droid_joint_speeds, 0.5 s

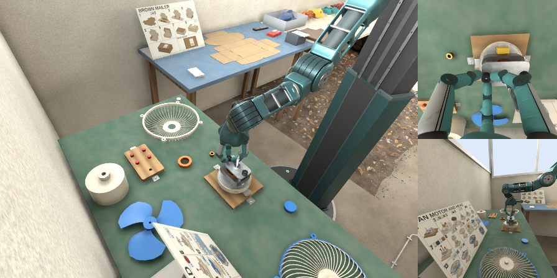R joints -24 37 51 -35 -108 -63, 521 129 892, 0 0 -100, 14 99 0, 17, tips 0 -21 152, 13 7 151, -13 8 151. Torso joints 786. Base. Camera 748 612 1479, -21 -69 -69, -97 25 5

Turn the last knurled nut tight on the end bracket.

[-0.04, -0.30, 0.54, -0.17, 0.43, -0.98, 0.89, 0.000, 0.003, 0.000, 0.000, 0.000, 0.000, 0.000, 0.000, 0.000, 0.000, 0.000, 0.000, 0.000]
